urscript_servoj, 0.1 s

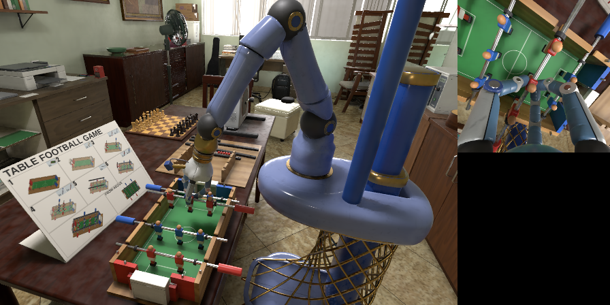R joints -43 25 -6 126 -12 16 136, 413 234 120, 25 5 -97, 6 -100 -4, 8, tips 0 -17 145, 5 7 141, -7 7 142. Torso joints 537. Base. Camera 131 840 620, 23 -86 -45, -96 -27 3
servoj([-0.7434, 0.4356, -0.1088, 2.1958, -0.2168, 0.2877, 2.3714])
rq_move(241)
set_thumb([0.000, -0.017, 0.145])
set_index([0.005, 0.007, 0.141])
set_middle([-0.007, 0.007, 0.142])
set_torso([0.537])
set_base([0.000, 0.000, 0.0000])

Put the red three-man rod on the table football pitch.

servoj([-0.7424, 0.4395, -0.1080, 2.1949, -0.2158, 0.2853, 2.3705])
rq_move(255)
set_thumb([0.000, 0.002, 0.135])
set_index([-0.008, -0.005, 0.132])
set_middle([0.007, -0.003, 0.132])
